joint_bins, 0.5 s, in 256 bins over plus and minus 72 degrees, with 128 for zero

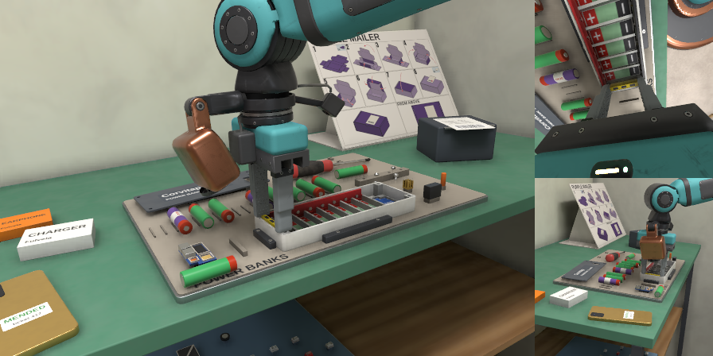R joints -26 -16 121 0 74 -61, 444 186 895, 0 0 -100, -100 4 0, 48. Camera 25 431 1106, 82 -47 -32, -51 -86 -5

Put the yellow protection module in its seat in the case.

128 128 128 128 128 128 145
